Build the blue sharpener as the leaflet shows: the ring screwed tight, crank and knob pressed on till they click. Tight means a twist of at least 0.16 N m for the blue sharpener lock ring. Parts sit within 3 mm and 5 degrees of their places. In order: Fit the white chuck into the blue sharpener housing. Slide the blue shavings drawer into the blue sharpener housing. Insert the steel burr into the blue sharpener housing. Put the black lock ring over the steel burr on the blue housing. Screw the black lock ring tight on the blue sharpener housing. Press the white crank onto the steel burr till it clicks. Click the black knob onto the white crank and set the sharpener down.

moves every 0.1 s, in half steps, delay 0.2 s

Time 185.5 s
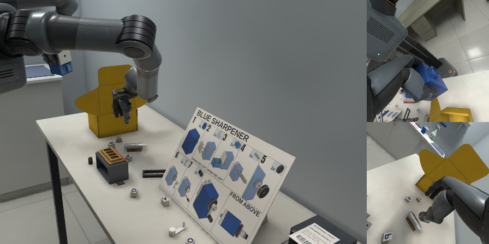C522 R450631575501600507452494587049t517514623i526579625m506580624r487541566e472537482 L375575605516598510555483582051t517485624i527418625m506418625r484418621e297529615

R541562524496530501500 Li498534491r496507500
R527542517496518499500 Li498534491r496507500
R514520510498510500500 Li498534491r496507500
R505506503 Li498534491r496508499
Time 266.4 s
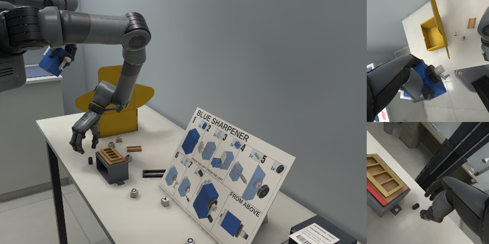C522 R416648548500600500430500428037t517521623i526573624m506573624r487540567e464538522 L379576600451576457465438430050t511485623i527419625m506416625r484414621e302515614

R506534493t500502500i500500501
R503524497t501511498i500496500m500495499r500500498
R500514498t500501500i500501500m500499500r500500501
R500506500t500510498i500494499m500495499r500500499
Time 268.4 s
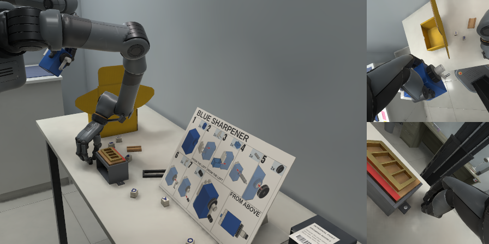C522 R418657547500600500430500428008t517534624i525560625m506558625r487540566e463543523 L379576600451576457465438430051t512485623i527419625m506417625r484415621e302515614

Rt502518493i499490496m500490495r500500497
Rr500500497
Rr500500497
R500498500
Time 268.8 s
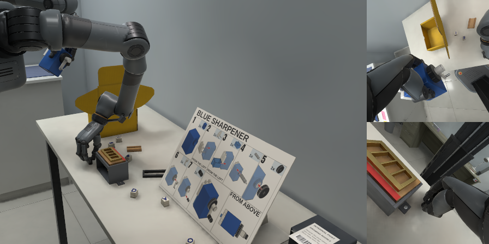C522 R418657547500600500430500428006t517536623i525559624m506558624r487540562e463543523 L379576600451576457465438430051t512485623i527419625m506417625r484415621e302515614

R500490500r500500497
R500478500
R498462501503500505500
R497446505506500510500r500501499
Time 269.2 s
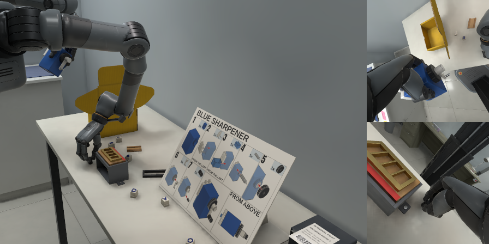C522 R418656547500600500430500428006t517536623i525559624m506557624r487540559e464541522 L379576600451576457465438430051t512485623i527419625m506417625r484415621e302515614

R493434513512500519500e522464462
R489424522517502531500t503520492i499490496m500490495r500501499e523468446 Le500500500
R482422531524504545500t503522491i499488496m500488494r500501499e526484428
R478422538530504555500t504525490i499487496m500487494r500501499
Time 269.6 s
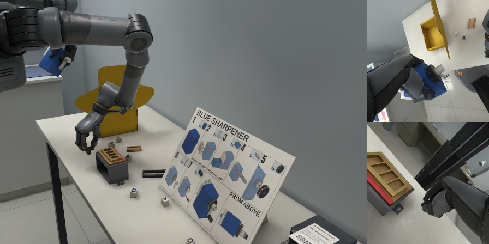C522 R416643550489599507430497428006t517536623i525559624m506557624r487541558e468534514 L379576600451576457465438430051t512485623i527419625m506417625r484415621e302516614

R478426538533504559500t504526489i499486495m500486493r500501499
R478424542533504561500
R475424543534504562500
R475426545534506562500
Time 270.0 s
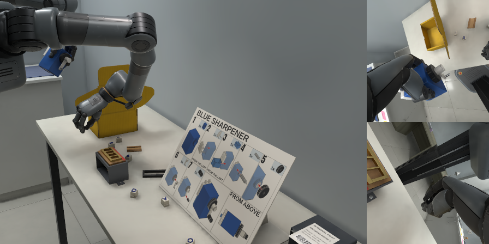C522 R411625558452583528432485428006t517536623i525559625m506557624r486542556e472536500 L379576599451576457465438430051t512485623i527419625m506417625r484415621e302515614

R475428545534506562500
R472428547534504562500e494544501 Lt509445476
R470430546534506562500e490546514
R468430546535506560500
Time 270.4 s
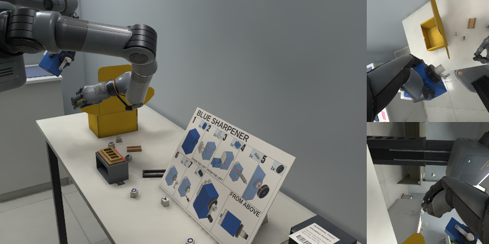C522 R405608569424544547439474425006t517536623i525559625m506557624r486543556e471545497 L379576600451576457465438430051t512485623i527419625m506417625r484415621e302515614

R471436542532506555500
R475446537528504548500
R479462526518502535500
R488476516511502523500t504523490i499487495m500488494
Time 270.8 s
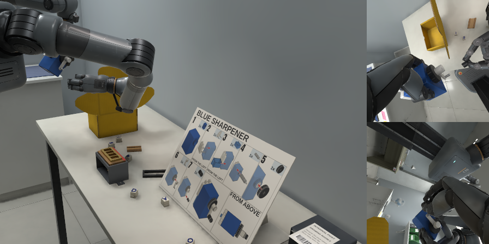C522 R398591579416497555449469420006t517536623i525559625m506557624r486543556e468556501 L379576600451576457465438430050t511485623i527419625m506417625r484415621e302515614

R494488507505502512500t503520492i499489496m500489495
Rt503518493i499490496m500491495
hold
hold
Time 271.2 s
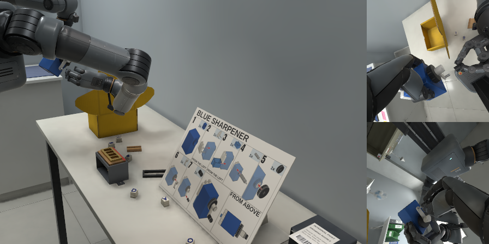C522 R396586582418481555453468418006t517536623i525559625m506557624r486543556e466559503 L379576600451576457465438430050t511485623i527419625m506417625r484415621e302515614

hold
hold
R498498500
R493496502500502498500
R491494504499504498500
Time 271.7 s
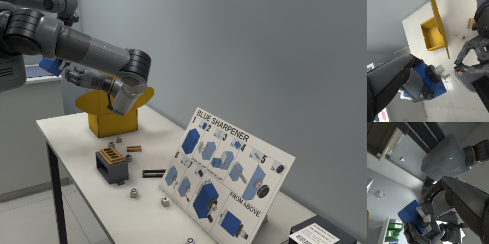C522 R396586582419481555452468418006t517536623i525560624m506557624r486543556e466559503 L379576600451576457465438430050t511485623i527419625m506417625r484415621e302515614

R489494502499504498500
R489494502499502498500
R491494504499502498500
R493494504499504498500
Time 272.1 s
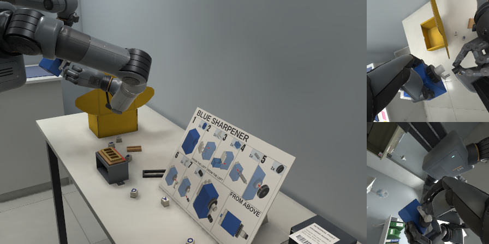C522 R394585583420483557450468419006t517536623i525560624m506557624r486543556e467559502 L379576600451576457465438430050t511485623i527419625m506417625r484415621e302515614

R493496504
R491498504
R491500504
R493500504
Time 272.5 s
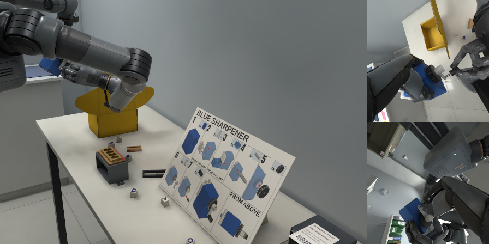C522 R392584584420484558448468421006t517536623i525560624m506557624r486543556e467558502 L379576600451576457465438430050t511485623i527419625m506417625r484415621e302515614

R495498505
R493498504
R491498504
R493498504
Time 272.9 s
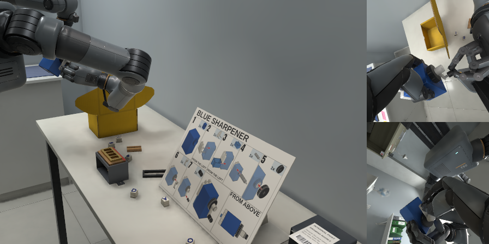C522 R391584585420484558448468421006t517536623i525560624m506557624r486543556e466559504 L379576600451576457465438430050t511485623i527419625m506417625r484415621e302515614

R493498504
R493498504
R493498504
R493498504
